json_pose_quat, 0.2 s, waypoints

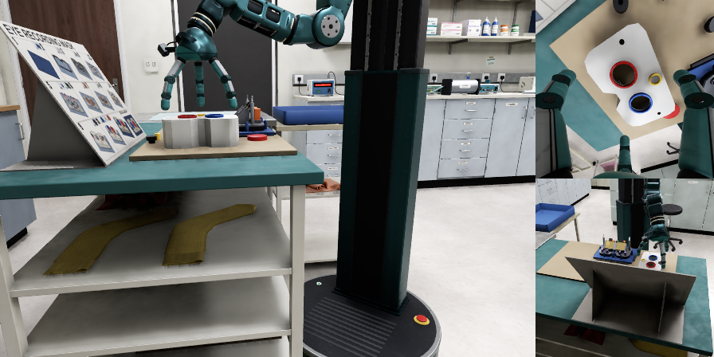R 458 -234 974, 0 0 -100, -97 25 0, 148, tips 0 -84 152, 73 42 153, -73 42 152. Base. Camera 1046 402 1014, -77 -58 -26, -60 80 -1
{"arm": {"position": [0.458, -0.234, 0.974], "rotation": [0.001, 0.613, -0.790, 0.000], "gripper": 0.148, "thumb": [0.000, -0.084, 0.152], "index": [0.073, 0.042, 0.153], "middle": [-0.073, 0.042, 0.152]}, "base": [0.000, 0.000, 0.000]}

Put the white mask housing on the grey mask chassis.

{"arm": {"position": [0.458, -0.234, 0.969], "index": [0.073, 0.042, 0.152]}}
